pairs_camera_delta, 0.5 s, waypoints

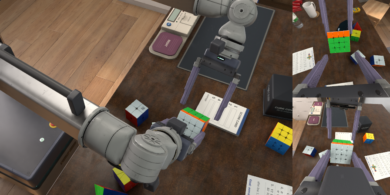R 92 71 714, 40 -10 91, 84 43 -32, 60. L 134 24 769, -35 90 26, -85 -42 32, 80. Camera 1573, 0 -59 -80

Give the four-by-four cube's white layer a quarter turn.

R: position x=-2 y=-4 z=-5 rotation rx=+1.5 ry=+1.0 rz=-1.4 grip=-9 | L: position x=-31 y=+46 z=-26 rotation rx=+1.6 ry=+0.9 rz=-0.6
